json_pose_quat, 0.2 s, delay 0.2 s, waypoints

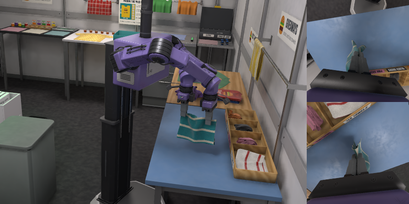R 489 -75 988, 6 4 -100, 8 -100 -3, 6. L 355 -84 999, 0 3 -100, -7 100 3, 4. Base. Camera 1006 -1599 1709, -45 81 -37, 86 50 6
{"right": {"position": [0.489, -0.075, 0.988], "rotation": [0.017, -0.999, -0.038, -0.030], "gripper": 0.006}, "left": {"position": [0.355, -0.084, 0.999], "rotation": [0.000, 0.035, -0.999, -0.013], "gripper": 0.004}, "base": [0.000, 0.000, 0.000]}

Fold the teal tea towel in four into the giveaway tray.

{"right": {"position": [0.501, -0.080, 0.990], "rotation": [0.026, -0.999, 0.024, -0.031], "gripper": 0.004}, "left": {"position": [0.366, -0.073, 1.001], "rotation": [-0.001, -0.026, -0.999, -0.027], "gripper": 0.005}, "base": [0.000, 0.000, 0.001]}
